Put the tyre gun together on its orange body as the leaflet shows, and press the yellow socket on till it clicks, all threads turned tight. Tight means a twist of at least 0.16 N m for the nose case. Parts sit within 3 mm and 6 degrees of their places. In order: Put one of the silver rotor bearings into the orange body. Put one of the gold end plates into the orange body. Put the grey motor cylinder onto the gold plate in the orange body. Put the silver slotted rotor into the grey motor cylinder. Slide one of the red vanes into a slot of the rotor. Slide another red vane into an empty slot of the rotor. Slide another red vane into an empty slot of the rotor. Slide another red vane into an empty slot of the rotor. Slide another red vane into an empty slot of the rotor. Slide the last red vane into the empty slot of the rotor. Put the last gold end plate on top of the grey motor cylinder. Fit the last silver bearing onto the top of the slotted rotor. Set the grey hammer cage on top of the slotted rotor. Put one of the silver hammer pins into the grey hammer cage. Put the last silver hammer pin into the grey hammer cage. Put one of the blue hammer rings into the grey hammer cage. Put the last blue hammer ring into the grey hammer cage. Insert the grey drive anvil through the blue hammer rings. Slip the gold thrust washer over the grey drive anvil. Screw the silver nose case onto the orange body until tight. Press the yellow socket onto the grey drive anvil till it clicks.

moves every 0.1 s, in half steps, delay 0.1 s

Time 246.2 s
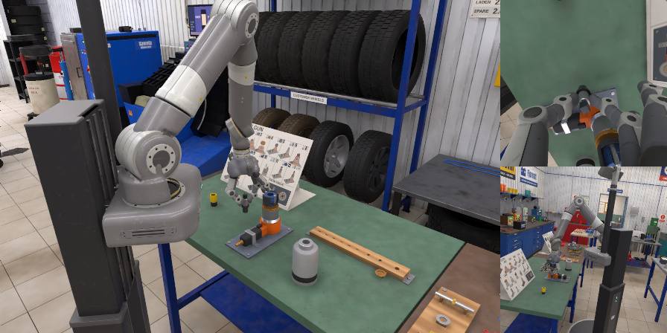C524 R494658545503600502591496542014t500481676i530598676m500518678r470595676e492505494

R521414487500510498500e483454435
R531416481500510500500e481456435
R541422476500510500500e481462437
R551434468500512500500e485470441
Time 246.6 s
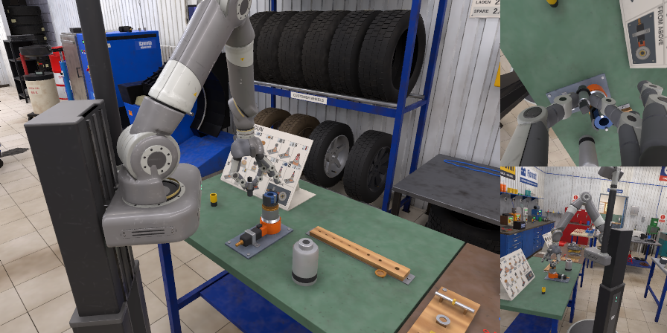C524 R500639542505600502593495535014t500481676i530598676m500518678r470595676e487494480

R560448463500510500500
R560468463500508500500
R556488466500508500500
R539504480
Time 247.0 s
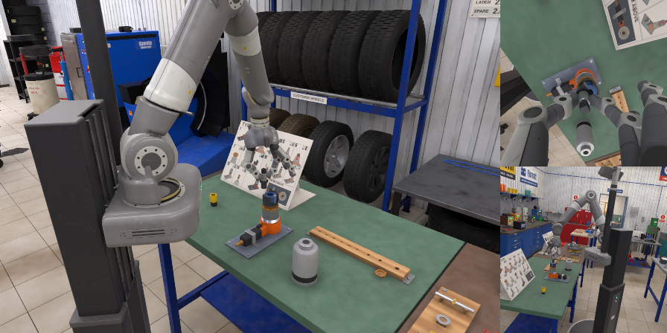C524 R512629534505600502596494528014t500481676i530598676m500518678r470595676e485489469

R518512491
R506508496
hold
hold
